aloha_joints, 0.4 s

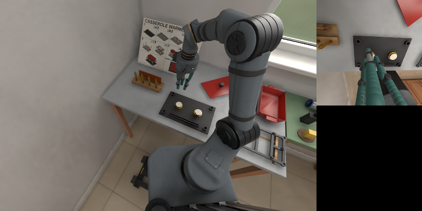R joints 49 -68 21 103 -18 67 -16, 489 -1 937, -1 0 -100, 28 -96 -1, 28. Torso joints 699. Base. Head -4 58. Camera 8 164 1519, 53 -4 -85, -7 -100 0
[0.847, -1.184, 0.364, 1.794, -0.309, 1.165, -0.271, 0.22, 0.699, 0.000, 0.000, 0.000, -0.071, 1.013]

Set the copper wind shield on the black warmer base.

[0.598, -1.004, 0.555, 1.468, -0.368, 1.323, -0.143, 0.22, 0.699, 0.000, 0.000, 0.000, -0.072, 1.013]
